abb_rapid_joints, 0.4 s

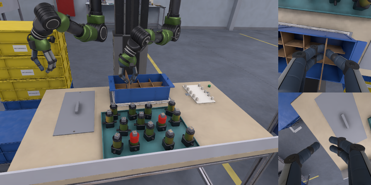R joints 31 -3 119 -42 -107 -111, 343 -461 222, 0 0 -100, 45 89 0, 21, tips 0 -20 146, 12 18 146, -12 18 146. L joints -45 -5 107 24 -75 136, 330 -74 133, 1 9 -100, 4 -100 -8, 0, tips 0 9 145, 12 -6 146, -12 -7 146. Torso joints 844. Base. Camera 1145 -202 561, -83 19 -52, 19 98 5
T_ROB_R: MoveAbsJ [31.0,-3.0,119.0,-42.1,-107.1,-110.7], vmax, fine, tool0;
T_ROB_R: g_MoveTo 21.2;
T_ROB_R: Set_thumb [0.0,-19.9,145.6];
T_ROB_R: Set_index [11.5,18.5,146.3];
T_ROB_R: Set_middle [-11.5,18.5,146.3];
T_ROB_L: MoveAbsJ [-44.9,-5.5,107.2,23.5,-75.3,136.3], vmax, fine, tool0;
T_ROB_L: g_MoveTo 0.0;
T_ROB_L: Set_thumb [0.0,8.6,144.9];
T_ROB_L: Set_index [11.5,-6.1,146.4];
T_ROB_L: Set_middle [-11.5,-7.1,146.0];
Set_torso [843.9];
Set_base [0.0,0.0,0.0];

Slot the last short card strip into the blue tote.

T_ROB_R: g_MoveTo 21.6;
T_ROB_R: Set_thumb [0.0,-20.5,144.9];
T_ROB_R: Set_index [11.5,18.4,146.8];
T_ROB_R: Set_middle [-11.5,18.4,146.8];
T_ROB_L: MoveAbsJ [-44.8,-5.7,105.3,23.8,-73.4,135.4], vmax, fine, tool0;
T_ROB_L: Set_thumb [0.0,-2.4,139.9];
T_ROB_L: Set_index [11.5,3.8,141.9];
T_ROB_L: Set_middle [-11.5,1.7,142.1];
Set_base [0.0,-0.2,0.0];
